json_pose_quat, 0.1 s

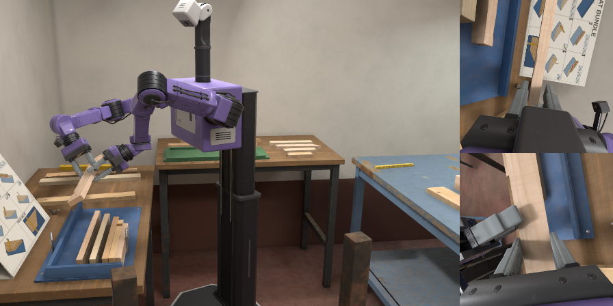R 510 -42 987, -30 51 -80, 81 -31 -50, 49. L 503 16 993, 88 1 -47, 46 -18 87, 30. Base. Camera 815 1661 1530, -45 -85 -27, -88 47 1
{"right": {"position": [0.510, -0.042, 0.987], "rotation": [0.312, -0.808, -0.500, -0.006], "gripper": 0.049}, "left": {"position": [0.503, 0.016, 0.993], "rotation": [0.326, 0.656, 0.552, 0.398], "gripper": 0.030}, "base": [0.000, 0.000, 0.000]}

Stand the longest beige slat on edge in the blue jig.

{"right": {"position": [0.510, -0.042, 0.988], "rotation": [0.313, -0.807, -0.500, -0.005], "gripper": 0.040}, "left": {"position": [0.505, 0.015, 0.992], "rotation": [0.327, 0.656, 0.552, 0.397]}}
